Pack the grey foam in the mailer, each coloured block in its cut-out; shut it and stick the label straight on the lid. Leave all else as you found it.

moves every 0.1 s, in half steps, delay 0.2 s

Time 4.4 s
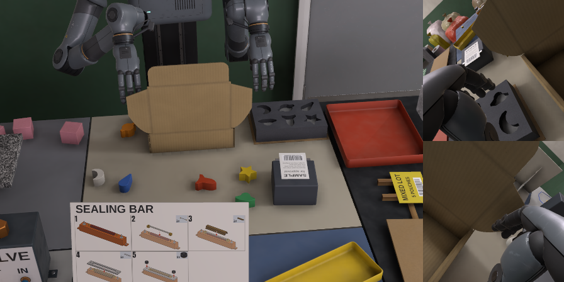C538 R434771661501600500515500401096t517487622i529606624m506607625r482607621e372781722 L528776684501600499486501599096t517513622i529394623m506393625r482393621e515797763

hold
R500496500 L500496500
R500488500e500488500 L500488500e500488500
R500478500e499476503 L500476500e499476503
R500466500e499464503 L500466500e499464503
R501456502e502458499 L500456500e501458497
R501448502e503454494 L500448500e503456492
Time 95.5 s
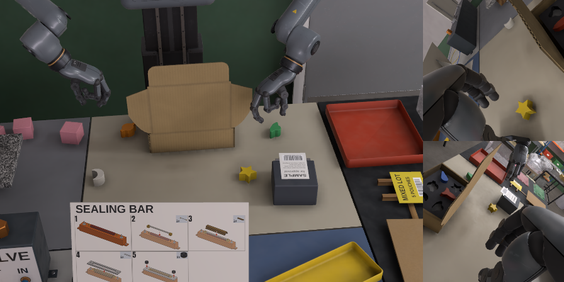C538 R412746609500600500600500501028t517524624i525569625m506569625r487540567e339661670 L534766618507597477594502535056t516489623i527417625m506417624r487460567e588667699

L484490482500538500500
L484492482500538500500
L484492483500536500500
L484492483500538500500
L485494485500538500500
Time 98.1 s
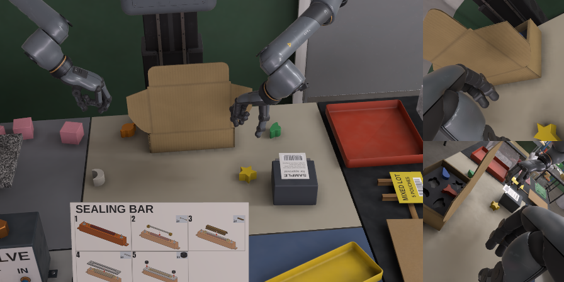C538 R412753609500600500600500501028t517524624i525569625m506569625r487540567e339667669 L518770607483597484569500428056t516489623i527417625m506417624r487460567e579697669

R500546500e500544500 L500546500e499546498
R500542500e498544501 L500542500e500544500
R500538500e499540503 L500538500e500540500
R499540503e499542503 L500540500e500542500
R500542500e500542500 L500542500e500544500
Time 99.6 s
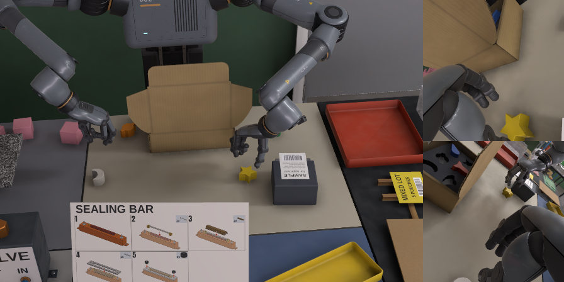C538 R412779609500600500600500501028t517524624i525569625m506569625r487540567e339693669 L518796607483597484569500428056t516489623i527417625m506417624r487460567e579724669

L503522492
L503534492501502497500
L503542494
L501538497500502500500
L500528500
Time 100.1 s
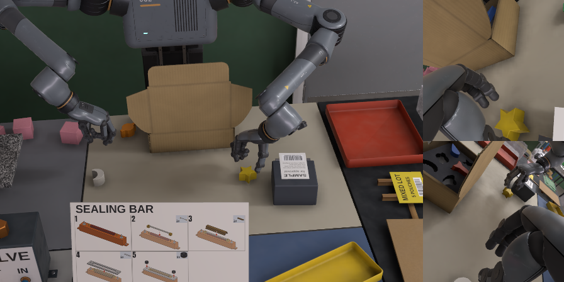C538 R412779609500600500600500501028t517524624i525569625m506569625r487540567e339693669 L519801606484598485568500427056t516489623i527417625m506417624r487460567e578726667

L500514500
L500504500
hold
L500500500
Lt500496500i500503500m500503500
Lt500490500i499508500m500508500
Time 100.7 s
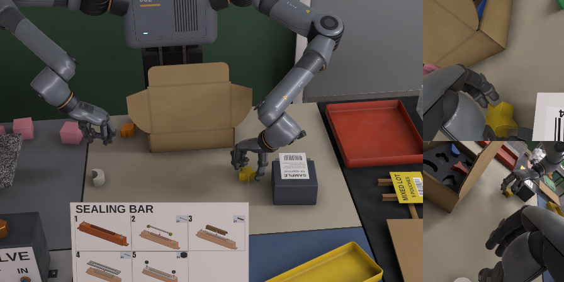C538 R412779609500600500600500501028t517524624i525569625m506569625r487540567e339693669 L519807605484598485568500426056t516489623i527417625m506417624r487460567e576730666

Lt500487500i499512500m500512500
Lt500489500i499512500m500512500
Lt501490500i499511500m500511500
Lt501498500i500502500m500501500r500500499
Lt501493498i500503498m500502498r500500497
Lt501487496i500505498m500504497
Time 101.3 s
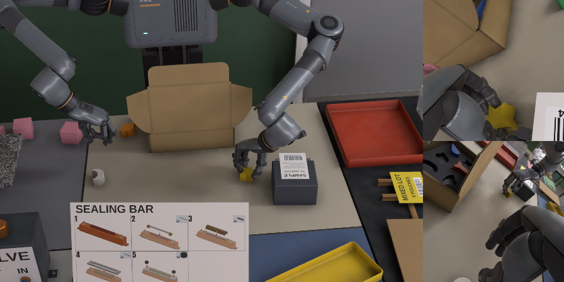C538 R412779609500600500600500501028t517524624i525569625m506569625r487540567e339693669 L519807605484598485568500426029t516476624i526431625m506431625r487460567e576730666

Lm500505498r500500497
Lt501487497i499508499m500507499r500500497
Lr500500497
Lm500507498r500500497
L500502500t501487497m500507498r500500497
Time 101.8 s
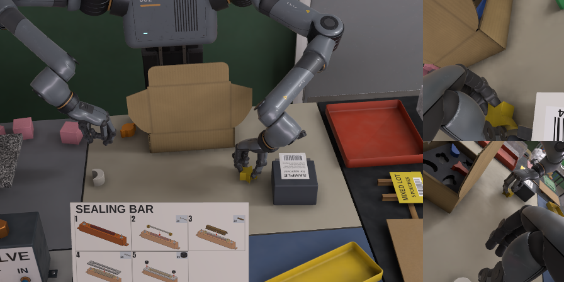C538 R412779609500600500600500501028t517524624i525569625m506569625r487540567e339693669 L519807605484598485568500426026t517473623i526431624m506431624r487460563e576730666

hold
Lr500499498
hold
hold
Lr500499499
hold
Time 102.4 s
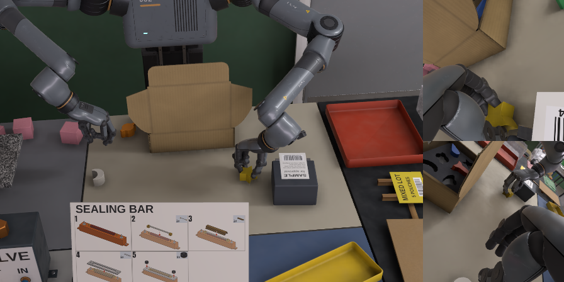C538 R412779609500600500600500501028t517524624i525569625m506569625r487540567e339693669 L519807605484598485568500426025t516473623i525432625m506432624r487458558e576730666

hold
L500500500
L500490500
L499474498
L495452491500498500500e506476499
L494432485500494500500e509468500
L505418484500486500500e514458506
L520414492500478500500
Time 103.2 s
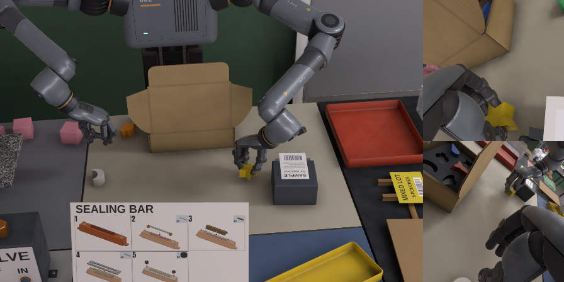C538 R412779609500600500600500501028t517524624i525569625m506569625r487540567e339693669 L519802605484598485568500427025t516473623i525432625m506432624r487458557e577727666

L541420505500470500500
L559434521500468500500
L572452530500466500500
L576468532501466502500
L582482531501466502500
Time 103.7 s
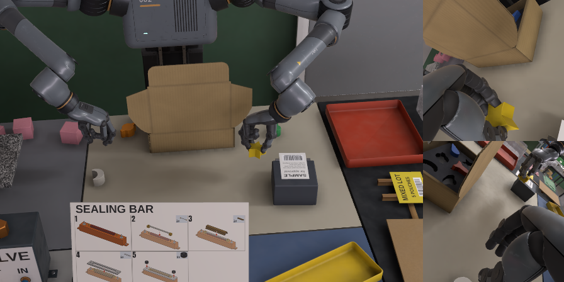C538 R412779609500600500600500501028t517524624i525569625m506569625r487540567e339693669 L526781604488597481582499443025t516473623i525432625m506432624r487458557e583714675

L586492529500466500500
L584500526502470499500
L575504522502476499500
L553504515500484500500
L532502510500490500500
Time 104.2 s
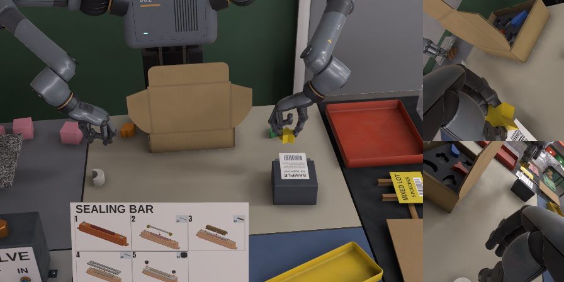C538 R412779609500600500600500501028t517524624i525569625m506569625r487540567e339693669 L549776612494597479596500471025t516473623i525432625m506432624r487458557e588700693

L515502503
hold
hold
hold
hold
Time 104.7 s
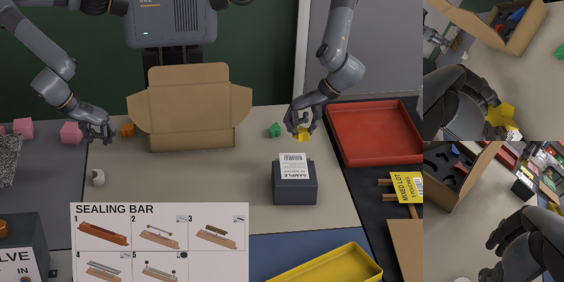C538 R412779609500600500600500501028t517524624i525569625m506569625r487540567e339693669 L557777614495597478598500479025t516473623i525432625m506432624r487458557e588697697

B494500500
B483500500
B470500500
B459500500
B450500500
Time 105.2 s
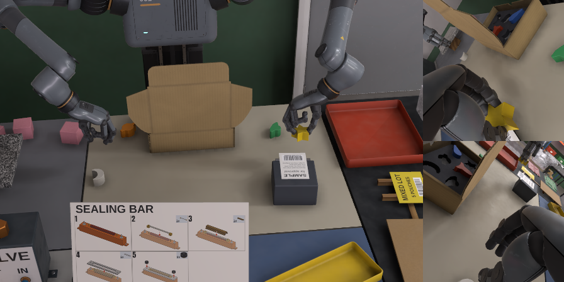C538 R412780612500600500600500501028t517524624i525569625m506569625r487540567e339693672 L557778617495598479598500479025t516473623i525432625m506432624r487458557e587697700

B443500500
B438500500
B435500500
B434500500
B437500500
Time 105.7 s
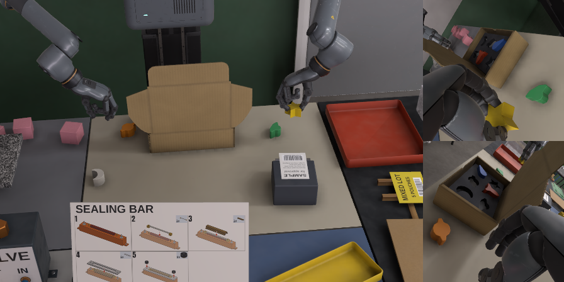C538 R409779642500600500600500501028t517524624i525569625m506569625r487540567e337693700 L554777648495598478598500479025t516473623i525432625m506432624r487458557e585697727

B443500500
B449500500
B458500500
B469500500
R500502496 B481500500
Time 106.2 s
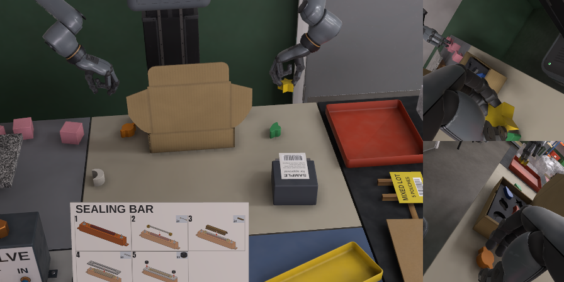C538 R407779674500600499600500501028t517524624i525569625m506569625r487540567e334693732 L551777679496597478598500479025t516473623i525432625m506432624r487458557e583697759

hold
hold
L498504492 B500500500
L491504491500496500500
L477502492500492500500
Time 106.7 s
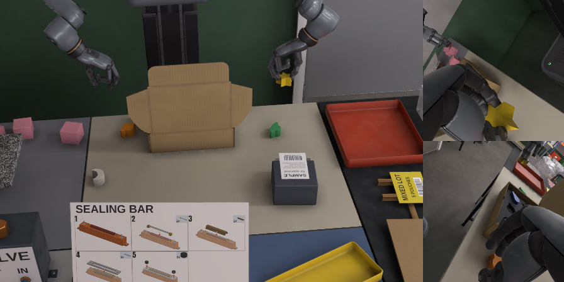C538 R406779680500600500600500501028t517524624i525569625m506569625r487540567e333693741 L551777685496597478598500479025t516473623i525432625m506432624r487458557e582697768

L456502480500486500500
L436506464500482500500
L421508453499478498500
L415506450499476498500
L410504453498474501500
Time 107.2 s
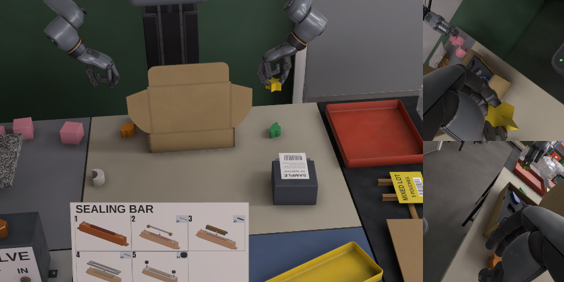C538 R406779681500600500600500501028t517524624i525569625m506569625r487540567e333693741 L540778680498598478600500491025t516473623i525432625m506432624r487458557e582700766

L407504452498472501500
L409510451499472498500
L409514448499472498500e484538443
L411518447498474501500e480536440
L414522448498474501500e475542439
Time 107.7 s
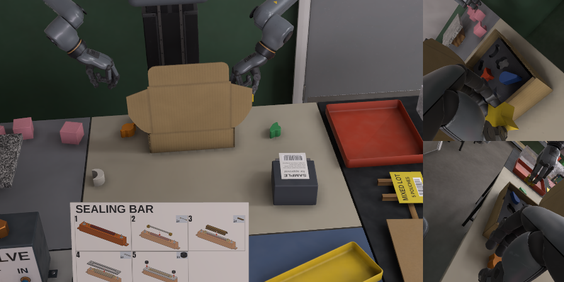C538 R406779681500600500600500501028t517524624i525569625m506569625r487540567e333693741 L516780667504598479599499515025t516473623i525432625m506432624r487458557e580710755

L422526455497474499500e468554444
L434524460497478499500e468546451
L454524472497484499500
L472516481497490499500
L488508490
